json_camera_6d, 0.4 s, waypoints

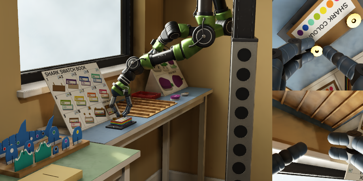R 62 -147 2340, -53 84 10, 21 24 -95, 27, tips 0 -22 129, 12 21 130, -12 22 130. L -71 109 2008, 0 99 17, -97 5 -25, 11, tips 0 16 145, 12 -13 146, -12 -12 147. Base. Camera 1270, 0 -98 -18
{"right": {"position": [0.062, -0.147, 2.340], "rotation": [0.825, 0.479, 0.299, 0.206, 0.238, -0.949], "gripper": 0.027, "thumb": [0.000, -0.022, 0.129], "index": [0.012, 0.021, 0.130], "middle": [-0.012, 0.022, 0.130]}, "left": {"position": [-0.071, 0.109, 2.008], "rotation": [0.253, 0.161, -0.954, -0.967, 0.046, -0.249], "gripper": 0.011, "thumb": [0.000, 0.016, 0.145], "index": [0.012, -0.013, 0.146], "middle": [-0.012, -0.012, 0.147]}, "base": [0.000, 0.000, 0.000]}

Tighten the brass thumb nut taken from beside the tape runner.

{"right": {"position": [0.062, -0.147, 2.340], "rotation": [0.825, 0.479, 0.299, 0.206, 0.238, -0.949], "gripper": 0.027, "thumb": [0.000, -0.023, 0.129], "index": [0.012, 0.022, 0.130], "middle": [-0.012, 0.022, 0.130]}, "left": {"position": [-0.071, 0.106, 2.007], "rotation": [0.717, 0.124, -0.686, -0.697, 0.125, -0.706], "gripper": 0.025, "thumb": [0.000, 0.022, 0.145], "index": [0.012, -0.020, 0.147], "middle": [-0.012, -0.020, 0.147]}, "base": [0.000, 0.000, 0.000]}
